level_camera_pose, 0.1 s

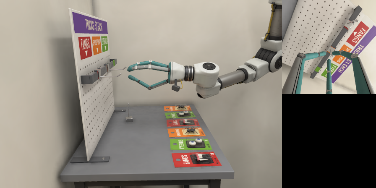R -45 133 866, -99 -7 8, 7 -100 -5, 26, tips 0 -19 199, 17 10 199, -17 10 200. Base. Camera 1192, -1 25 97, 100 5 0
R489533467401493508507400495026t500500500i500500500m500500500 B500500500

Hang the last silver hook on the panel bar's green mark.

R487540467401502515494403477026i501500500
